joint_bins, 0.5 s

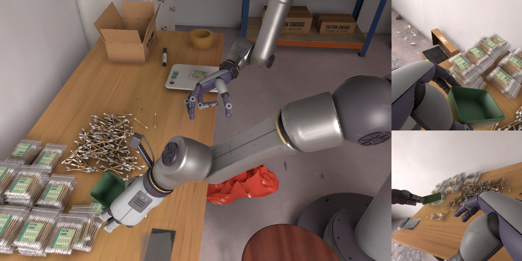R joints 25 85 81 -83 -48 74, 604 -142 98, -7 86 -50, 100 8 0, 91, tips 17 -2 137, 27 106 138, 5 105 138, -11 31 88. L joints 6 98 40 -92 12 151, 803 161 84, 41 -57 -71, -51 -79 34, 66, tips 16 -10 137, 26 -93 138, 5 -92 138, -11 -28 70. Camera 593 577 695, 6 -73 -68, -100 -6 -1

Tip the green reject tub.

128 128 128 128 128 128 222 128 128 128 128 128 128 128 128 128 128 128 128 129 134 121 121 128 139 125 128 128 128 128 128 128 128 128 128 128 128 128
